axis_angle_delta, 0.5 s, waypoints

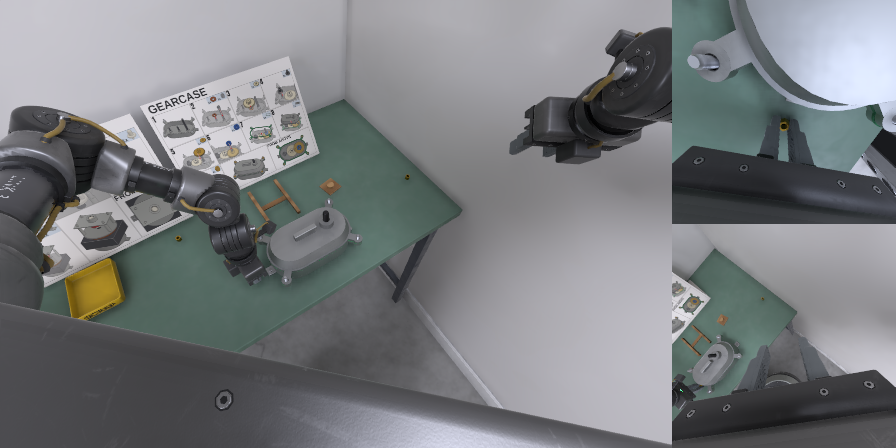R 531 -221 415, 50 5 -86, 10 -100 0, 41. L 392 279 16, 0 0 -100, -68 -74 0, 12. Base. Head 11 57. Camera 119 13 755, 53 10 -84, 19 -98 0

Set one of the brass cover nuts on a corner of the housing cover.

right position: 0.0 0.0 0.0
left position: -0.3 -2.1 6.9; rotation: -0.01 -0.02 1.00 8.9; gripper: 0.0
base: 0.0 0.0 -0.1
